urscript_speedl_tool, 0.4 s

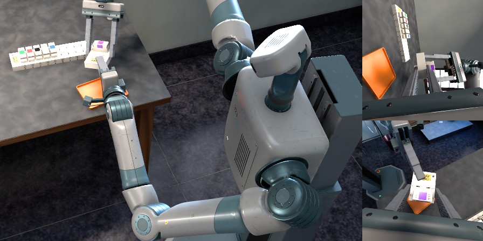R -130 1352 1374, -2 78 -63, -97 14 20, 70. L -125 1356 1327, -30 19 93, -11 -98 16, 22. Camera 1525, 8 77 63, 99 -10 0

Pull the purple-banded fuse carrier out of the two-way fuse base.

speedl(in_tool([-0.001, 0.002, 0.003, 0.00, 0.00, 0.00]), a=5) # right
rq_move(89) # right
speedl(in_tool([0.000, 0.000, 0.000, 0.00, 0.00, 0.00]), a=5) # left
rq_move(254) # left
